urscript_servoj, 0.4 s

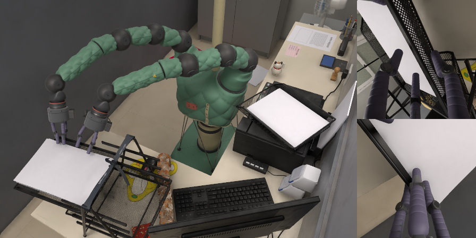R joints 14 49 8 39 3 56 -120, 798 -343 946, 48 24 -85, 86 10 51, 21. L joints -34 66 17 26 -42 46 140, 783 -221 959, 67 -12 -73, -74 -7 -67, 54. Torso joints 111. Camera 1233 501 1948, -57 -35 -75, -48 87 -4
servoj([0.2391, 0.8496, 0.1327, 0.6807, 0.0585, 0.9754, -2.0873]) # right
rq_move(201) # right
servoj([-0.5875, 1.1542, 0.2972, 0.4455, -0.7384, 0.8022, 2.4521]) # left
rq_move(121) # left
set_torso([0.111])

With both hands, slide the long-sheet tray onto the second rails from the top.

servoj([0.2365, 0.8479, 0.1301, 0.6798, 0.0503, 0.9848, -2.0917]) # right
rq_move(255) # right
servoj([-0.6465, 1.1669, 0.4368, 0.3494, -1.0291, 0.6862, 2.7075]) # left
rq_move(133) # left
